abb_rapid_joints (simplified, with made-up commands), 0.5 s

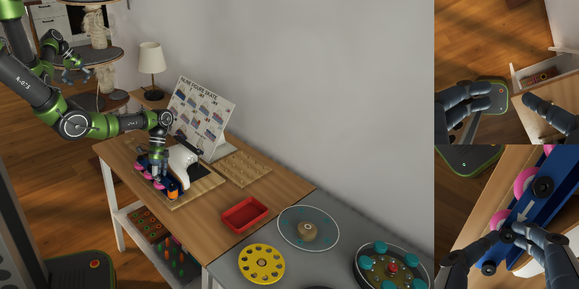R joints -28 24 53 -21 -106 -34, 505 -30 105, 4 5 -100, 47 88 6, 17, tips 0 -17 145, 12 16 147, -12 17 146. L joints 82 2 106 41 -101 104, 204 601 249, 0 0 -100, 100 -7 0, 38, tips 0 28 129, 12 -27 131, -12 -27 130. Torso joints 837. Base. Camera 406 -1079 960, 25 79 -56, 96 -28 3
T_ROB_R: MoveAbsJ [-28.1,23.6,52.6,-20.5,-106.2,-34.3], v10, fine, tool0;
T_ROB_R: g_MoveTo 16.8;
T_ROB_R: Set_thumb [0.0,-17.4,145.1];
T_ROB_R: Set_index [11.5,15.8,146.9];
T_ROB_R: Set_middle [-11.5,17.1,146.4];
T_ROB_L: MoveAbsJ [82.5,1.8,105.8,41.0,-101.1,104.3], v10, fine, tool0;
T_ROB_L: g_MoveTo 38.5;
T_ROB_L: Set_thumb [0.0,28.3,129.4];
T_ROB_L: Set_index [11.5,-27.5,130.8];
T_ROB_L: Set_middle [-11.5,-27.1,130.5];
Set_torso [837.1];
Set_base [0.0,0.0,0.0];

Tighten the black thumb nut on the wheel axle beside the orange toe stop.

T_ROB_R: MoveAbsJ [-20.7,25.1,50.3,17.4,-107.8,28.9], v400, fine, tool0;
T_ROB_R: g_MoveTo 1.5;
T_ROB_R: Set_thumb [0.0,-6.5,141.2];
T_ROB_R: Set_index [11.5,7.5,144.0];
T_ROB_R: Set_middle [-11.5,9.9,143.9];
T_ROB_L: MoveAbsJ [82.4,1.7,106.0,41.0,-101.2,104.3], v10, fine, tool0;
T_ROB_L: Set_thumb [0.0,27.6,129.1];
T_ROB_L: Set_index [11.5,-27.0,130.7];
T_ROB_L: Set_middle [-11.5,-27.2,130.4];
Set_base [0.1,0.1,0.0];
